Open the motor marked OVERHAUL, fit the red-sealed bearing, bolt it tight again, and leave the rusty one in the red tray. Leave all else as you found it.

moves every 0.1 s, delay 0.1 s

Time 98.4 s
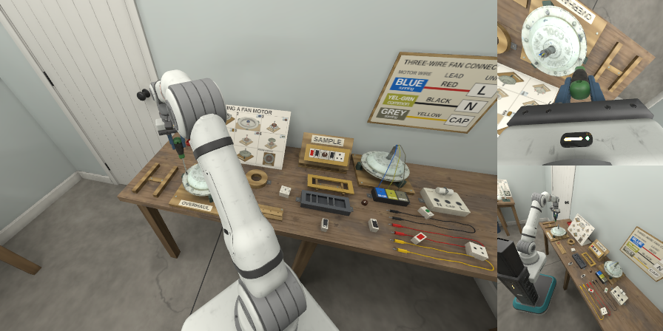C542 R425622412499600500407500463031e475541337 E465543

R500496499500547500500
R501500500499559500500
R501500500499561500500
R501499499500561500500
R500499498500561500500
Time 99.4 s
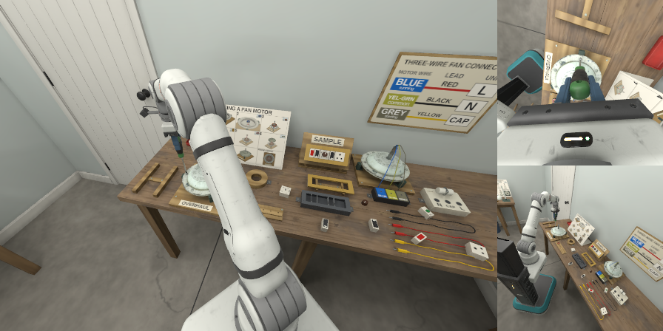C542 R425621412500600500497500600031e476541337 E465543

R499500500500561500500
R500500500500561501500
R499500499499561501500
R499500499499561500500
R500500500499561500500
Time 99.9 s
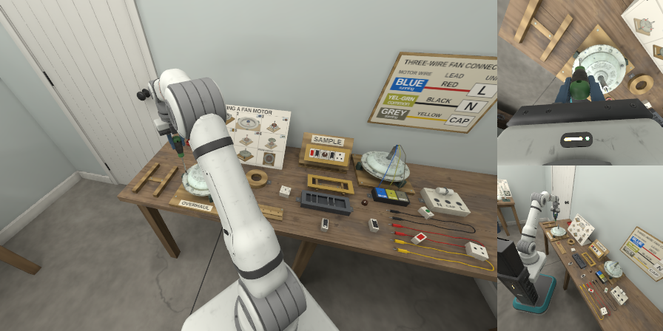C542 R424621412500600500589500546031e475541337 E465543

R500499501500562500500
R500499501500562500500
R499500500500561500500
R499500500500561501500
R500499501500561501500
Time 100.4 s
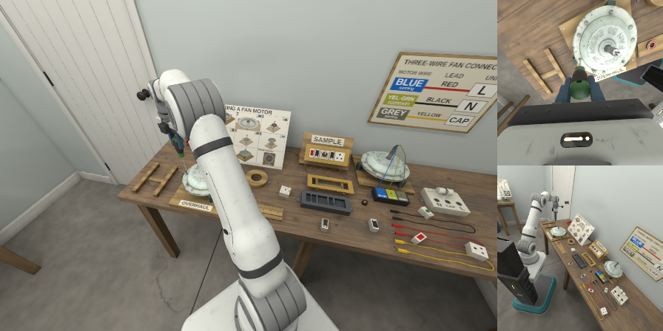C542 R424621412500600500586499449031e475541337 E465543

R501500501500557500500
R501504500500536500500
R500507500500510500500
R500506499500478500500
R500505500500452500500
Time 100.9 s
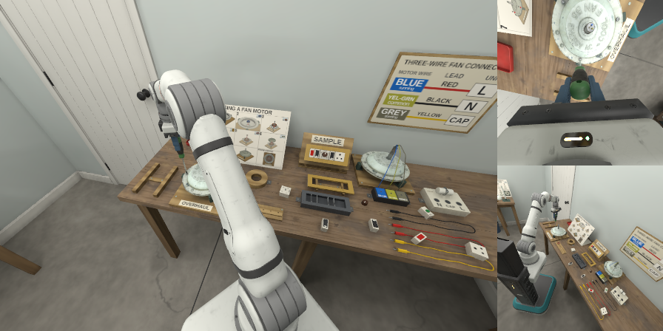C542 R424622412500600500517500401031e475541337 E465543

R500505500501440500500
R500504499501438500500
R500504499501438500500
R500504500500438500500
R500504500500438500500
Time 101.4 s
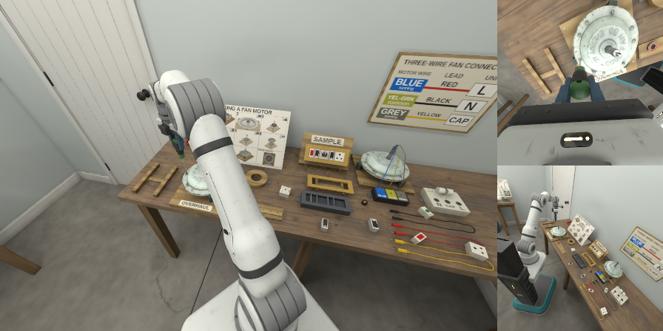C542 R424622412500600500592500460031e475541337 E465543

R500504500500438500500
R500504500501438500500
R500504500500438500500
R500504500500437500500
R500504500500437500500
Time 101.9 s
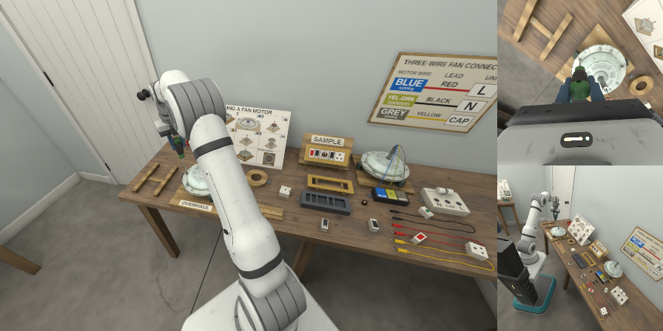C542 R425622412500600500583500556031e475541337 E465543

R500504500500438500500
R500504500500438500500
R500504500500438500500
R500504500500438500500
R500504501500438500500
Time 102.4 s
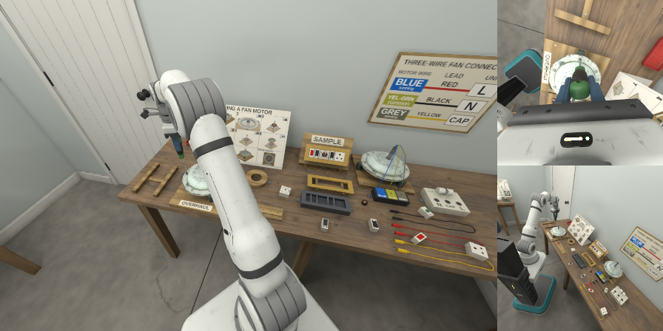C542 R425622412500600501474499596031e475541337 E465543

R500504501500437500500
R499504500500437499500
R499504500500438499500
R499504500500438499500
R500504500500442500500
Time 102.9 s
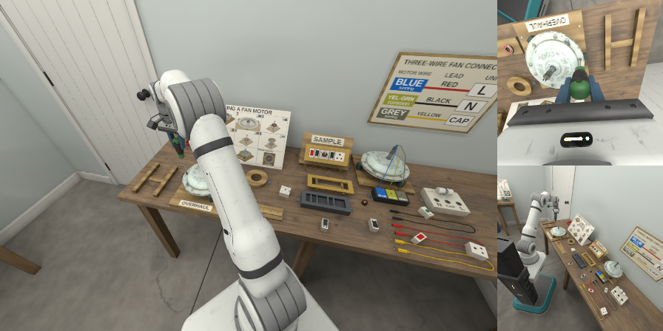C542 R425622412500600501402500518031e475541337 E465543

R500504500500463500500
R500504500500485500500
hold
hold
R500499500
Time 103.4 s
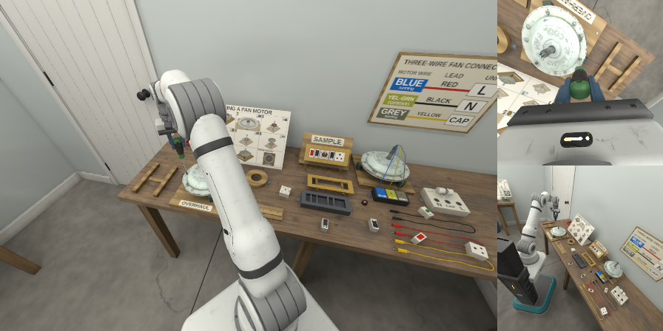C542 R425622412500600501407500463031e475541337 E465543

R500494500499504500500
R500493500499525500500
R501496500500547500500
R501500500500558500500
R501500499499561500500
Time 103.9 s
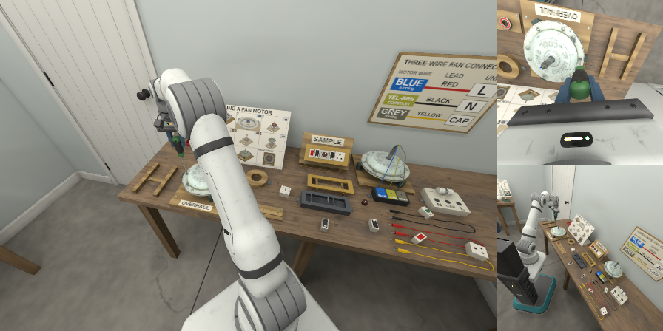C542 R425620412500600500400500508031e476541337 E465543

R501499499499561500500
R500499499500561500500
R500500499500561500500
R500500499499561500500
R500500499499561500500
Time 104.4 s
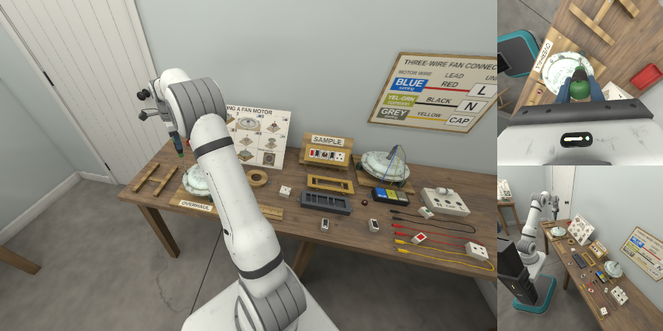C542 R425620412500600500464500593031e476540337 E465543

R500500499500561500500
R499500499500561500500
R499499499500561500500
R499500500499562501500
R500500500500562501500
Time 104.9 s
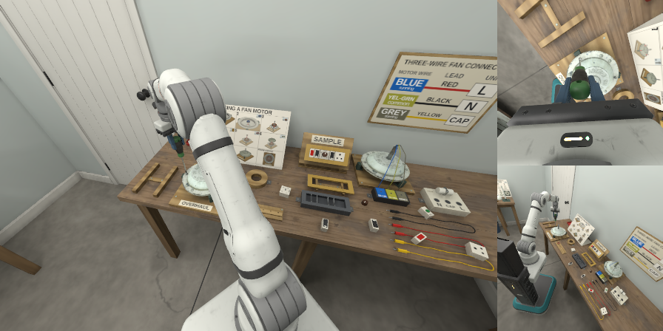C542 R425621412501600500569500573031e475541336 E465543

R500500500500561500500
R499499500499561500500
R499500500499561501500
R500500501500561501500
R500499500500561500500
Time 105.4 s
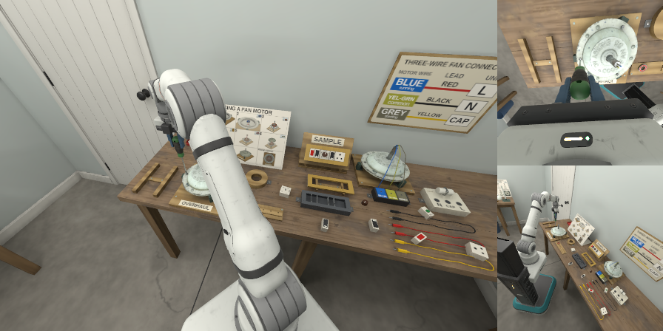C542 R424621412500600500595500469031e475541337 E465543

R500499500500561500500
R500500501500561500500
R500500501500557500500
R500504500500536500500
R500507500500510500500
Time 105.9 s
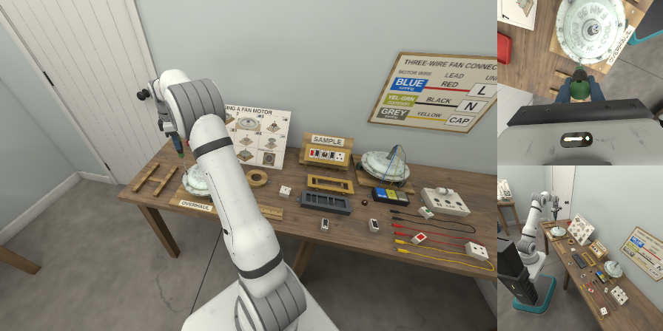C542 R424621412500600500520500402031e475541337 E465543

R500506499500478500500
R500505500500453500500
R500505500500440500500
R500504500501438500500
R500504499501438500500
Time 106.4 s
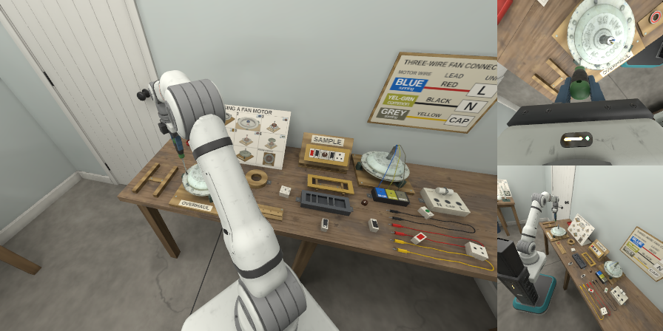C542 R424622412500600500574500432031e475541337 E465543

R500504500501438500500
R500504500500438500500
R500504500500438500500
R500504500500437500500
R500504500500437500500
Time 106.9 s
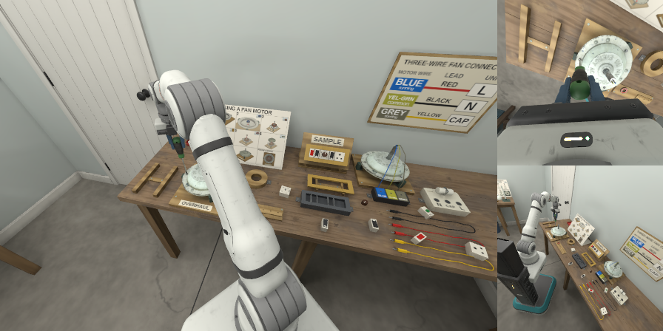C542 R424622412501600500593499537031e475541337 E465543

R500504500500438500500
R500504500500438500500
R500504500500438500500
R501504500500438500500
R501504500500438500500
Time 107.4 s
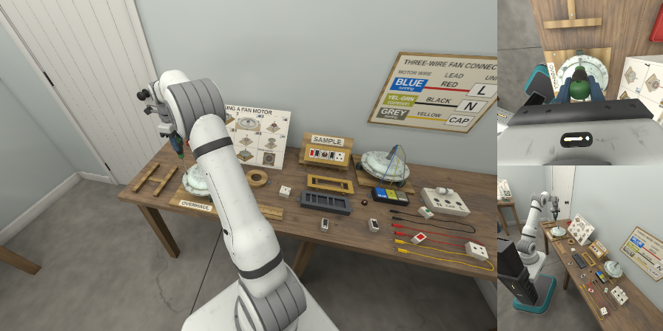C542 R425622412501600501507499600031e475541337 E465543

R500504500500437500500
R500504501500437500500
R500504501500438499500
R499504501500438499500
R499504500500438499500
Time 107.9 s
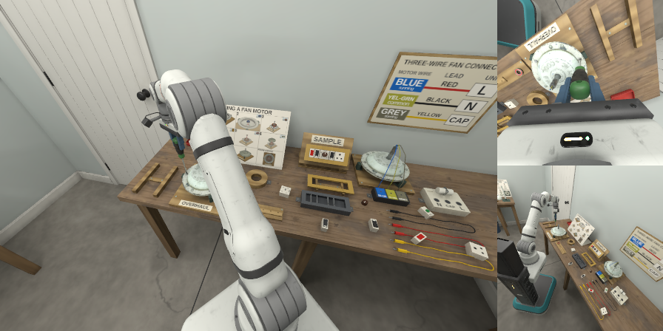C542 R425622412500600501419499559031e475541337 E465543

R500504500500438500500
R500504500500442500500
R500504500500463500500
R500504500500485499500
hold
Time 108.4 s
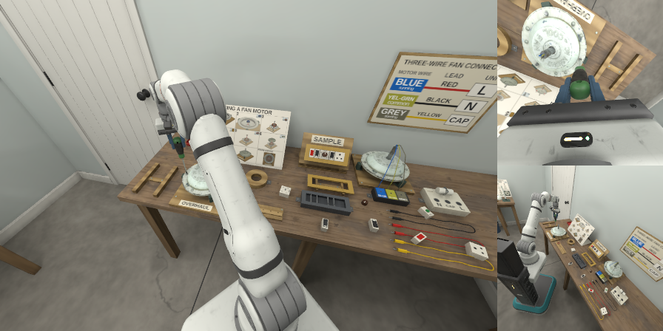C542 R425622412500600500406500465031e475541337 E465543

hold
R500499500
R500494500500504500500
R501493500500524500500
R501496499499547500500
R501500500499559500500
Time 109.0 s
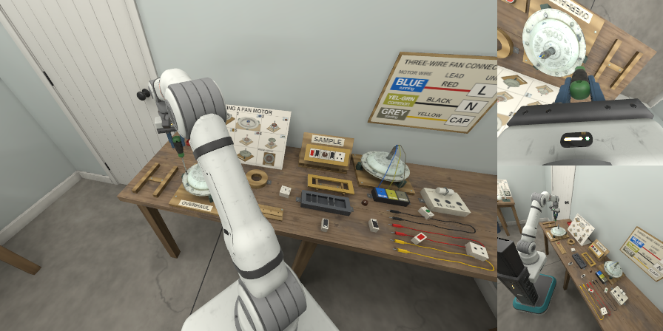C542 R425620412500600501403500477031e476541337 E465543

R500501500500561500500
R501499499500561500500
R500499498500561500500
R500500499499561500500
R500500499499561500500
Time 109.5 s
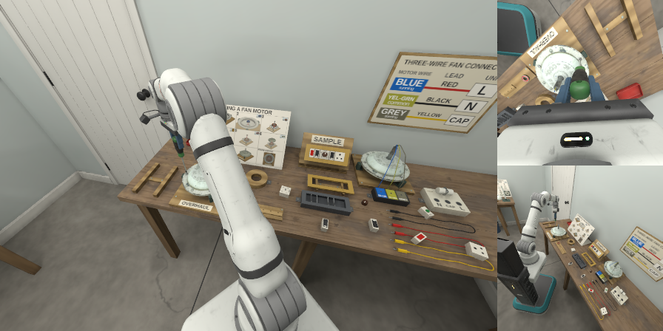C542 R425620412500600500436500577031e475541337 E465543

R500499499500561500500
R500499499500561500500
R499500499500561501500
R500500500500561501500
R500500500500561500500
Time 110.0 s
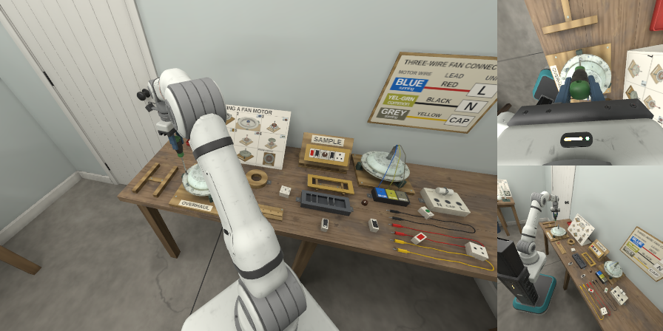C542 R425620412500600500541500591031e475540336 E465543

R500500500499561500500
R499500500499561500500
R499499500500562501500
R499499500500561501500
R500499500500561500500
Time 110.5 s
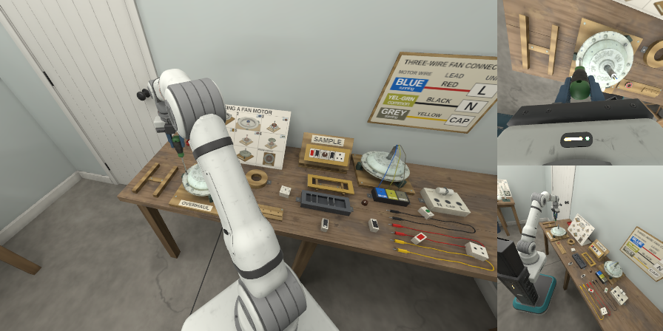C542 R424621412500600500600500503031e475541336 E465543

R500500501499561500500
R499500501500561500500
R500500501500561500500
R500500500500557501500
R501504500500537501500
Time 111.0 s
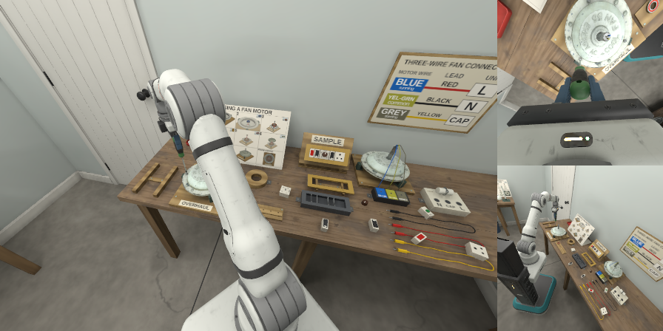C542 R424621412500600500546500411031e475541337 E465543

R501507500500510500500
R500506500500477499500
R499505500501452500500
R500505499501441500500
R500504499501439500500
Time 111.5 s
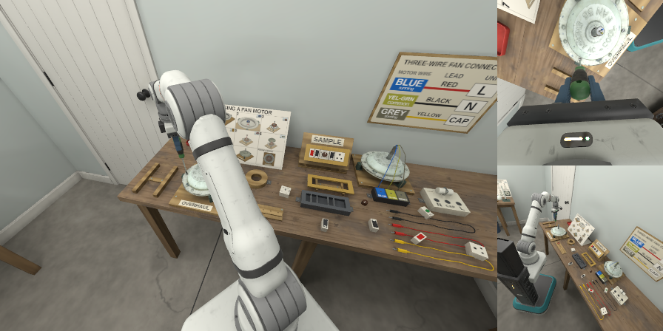C542 R424622412500600500548500412031e475541337 E465543

R500504500500438500500
R500504500500437500500
R500504500500437500500
R500504499501438500500
R500504500501438500500
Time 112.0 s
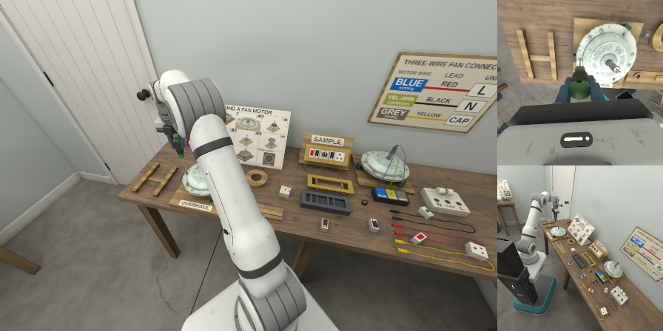C542 R424622412500600500600500493031e475541337 E465543

R500504500500438500500
R500504501500438500500
R500504500500438500500
R500504500500438500500
R500504500500437500500
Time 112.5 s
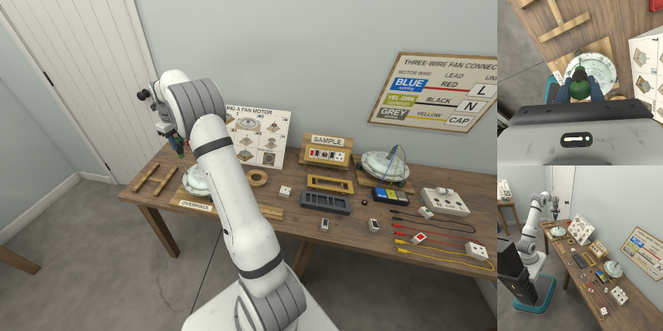C542 R425622412500600500540500592031e475541337 E465543

R500504500500437500500
R500504500500438500500
R500504500500438500500
R500504501500438500500
R499504501500438500500
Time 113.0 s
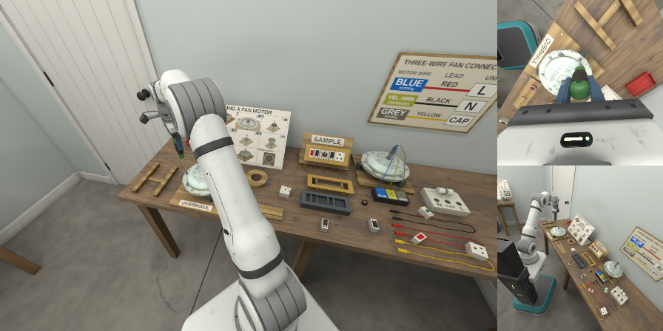C542 R425622412500600501434499575031e475541337 E465543

R499504500500438499500
R499504500500438499500
R500504500500442500500
R500504500500462500500
hold
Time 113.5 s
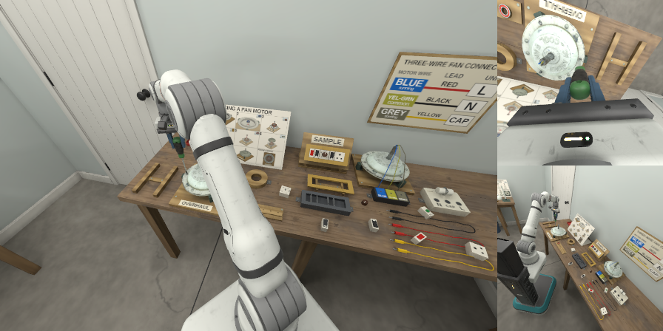C542 R425622413500600500403500476031e475541337 E465543

hold
hold
R500499500
R500494500500503500500
R501493500500524500500
R501496499500547500500
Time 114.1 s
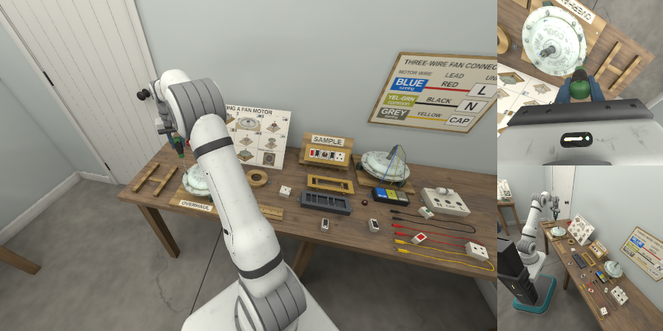C542 R425621412500600500406500465031e476541337 E465543

R501500499499559500500
R500500500499561500500
R500499500500561500500
R500499499500561500500
R500500498500561500500
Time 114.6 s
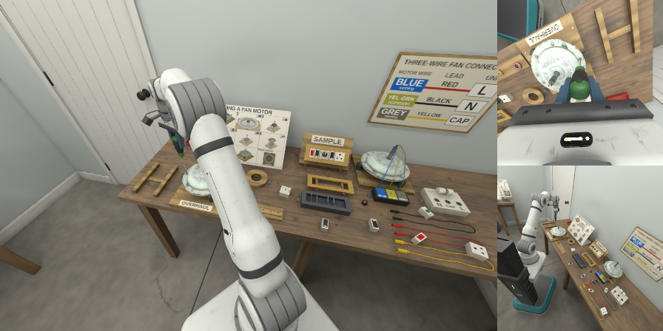C542 R425620412500600500414500551031e475541337 E465543

R500500499499561500500
R500500499499561501500
R500500499500561501500
R500499499500561500500
R500500499499561500500
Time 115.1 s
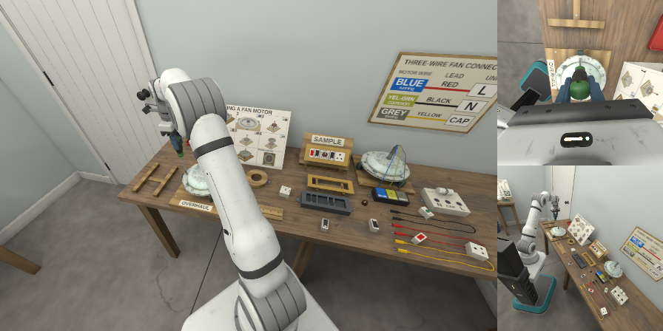C542 R425620412500600500520500598031e476540336 E465543

R499500500499561500500
R499500500500561500500
R499499500500561500500
R500500500500561501500
R500500501500562501500
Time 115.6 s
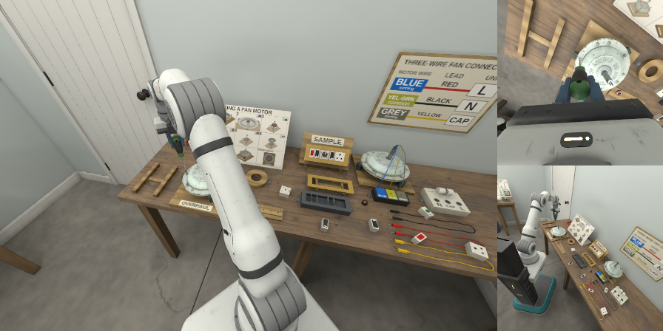C542 R424620412500600500597500525031e475541337 E465543

R500499500500562500500
R500499500499561500500
R500500501499561501500
R500500501500561501500
R500500501500557500500
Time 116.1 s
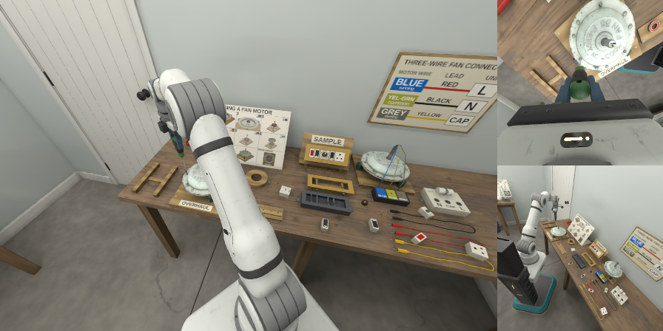C542 R424620412500600499564500423031e475541337 E465543

R500504500500536500500
R500508500500510500500
R500506499500478500500
R500505499501452500500
R500505500501440499500
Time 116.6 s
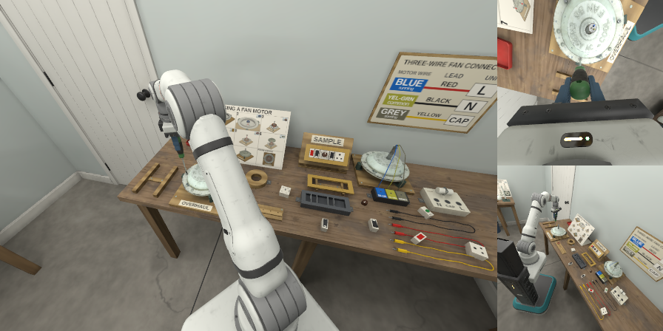C542 R424622412500600500520500402031e475541337 E465543

R500504500500438499500
R500504500500438499500
R501504500501438500500
R501504499501438500500
R500504500500438500500
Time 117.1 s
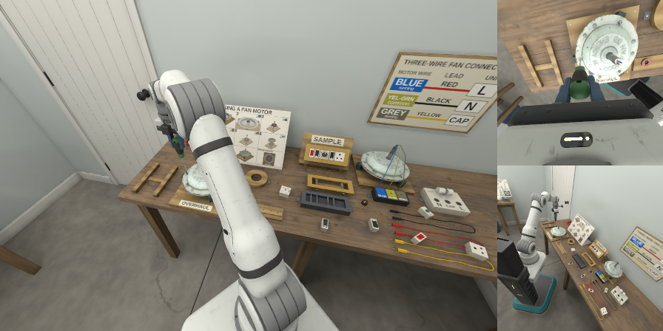C542 R424622412500600500598500482031e475541337 E465543

R500504500500437500500
R500504500500437500500
R500504500501438500500
R500504500500438500500
R500504500500438500500
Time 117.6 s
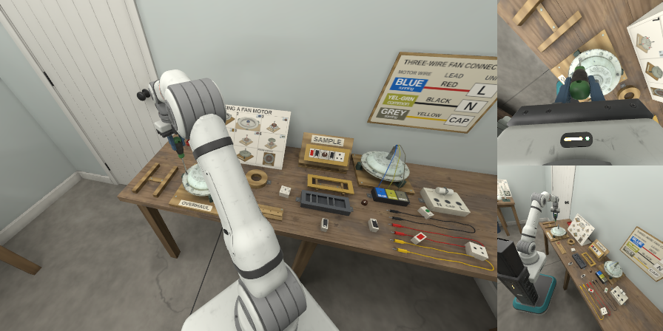C542 R425622412500600500559500581031e475541337 E465543

R500504500500438500500
R500504500500438500500
R500504501500437500500
R500504501500437500500
R500504501500438500500
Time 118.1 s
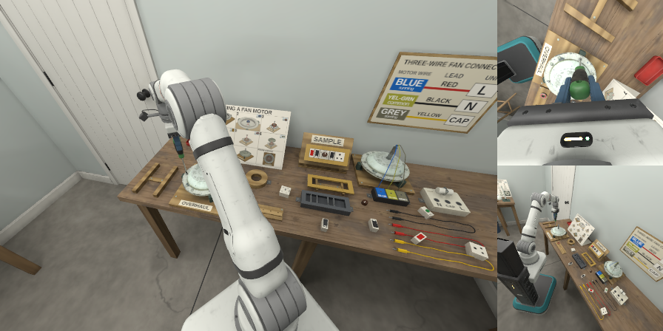C542 R425622412500600501463500593031e475541337 E465543

R499504500500438500500
R499504500500438500500
R499504500500438500500
R499504500500442500500
R500504500500462500500
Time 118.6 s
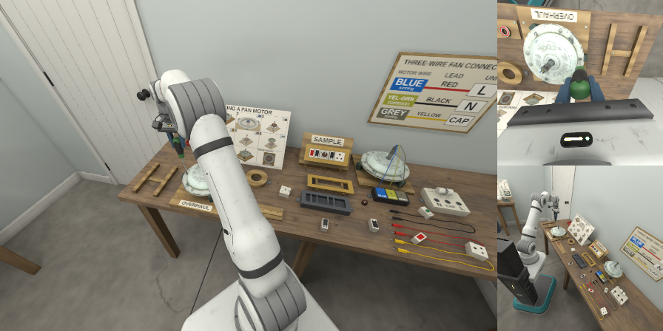C542 R425622413500600500400500496031e475541337 E465543

hold
hold
hold
R500496500
R500489500500501500500
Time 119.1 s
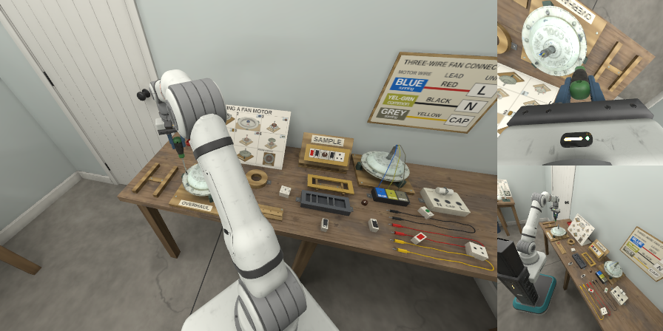C542 R425622413499600500407500464031e475541337 E465543

R500487499500513500500
R501490499500528500500
R500492499499543500500
R501492498499553500500
R502493495500557500500
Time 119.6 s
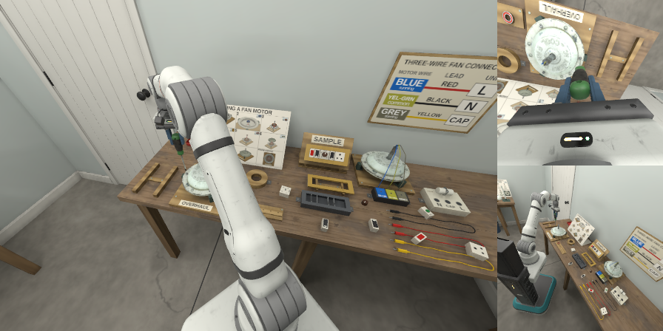C542 R425617412500600500400500501031e476540336 E465543

R503494491500558500500
R503495486499558500500
R504497483499558500500
R504498481499558500500
R504498480500558500500
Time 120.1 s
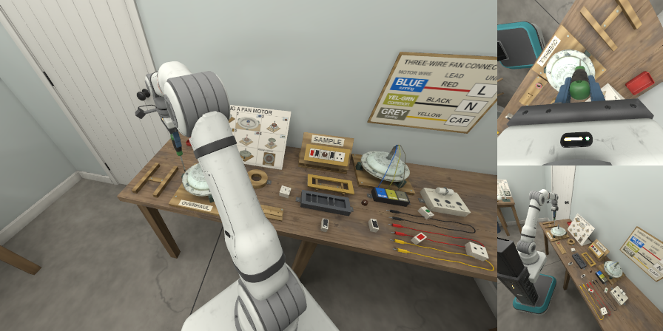C542 R426614407500600500452500587031e478536332 E465543

R505498481500558500500
R506499482499558500500
R508499484499558500500
R509499485499558500500
R511499486500558500500
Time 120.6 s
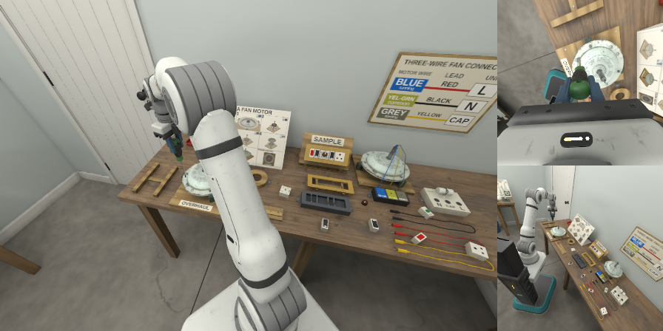C542 R429614397500600500553500585031e482530324 E465543

R513499488500558500500
R514499489500558501500
R514500489499558501500
R514499489499558500500
R514500490499558500500
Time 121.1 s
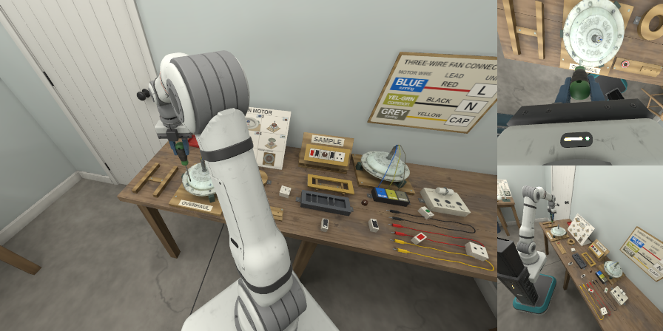C542 R436614391500600500600500495031e487526318 E465543

R515500492500558500500
R516500494500559500500
R517500497500559500500
R517501498500558500500
R517501498500558500500
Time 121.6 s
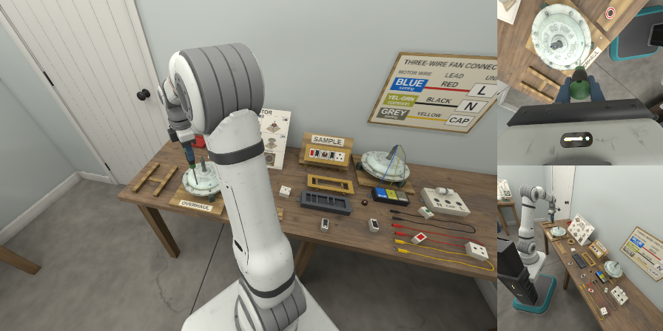C542 R444614388500600500543500410031e491523314 E465543

R518500498500558500500
R517500498500556500500
R516501498500553500500
R513500499500543500500
R509500499500530500500
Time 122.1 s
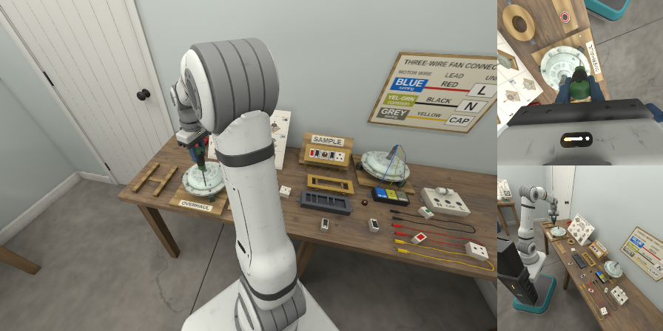C542 R453615387500600500444500417031e495521311 E465543

R505500499500515500500
R502500500500505500500
R500499500
hold
R500501500
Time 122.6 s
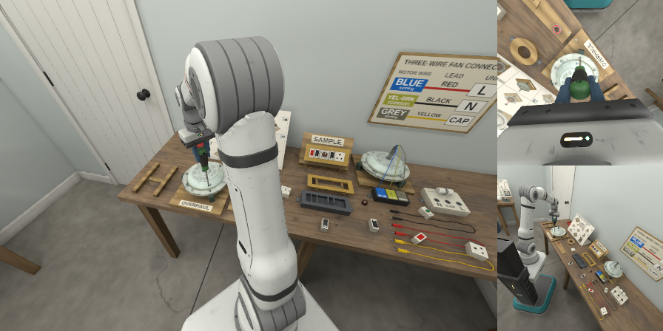C542 R456615387500600500423500436031e496520310 E465543

R500506501
R499513501
R499515501
R500514500500501500500
R501512500
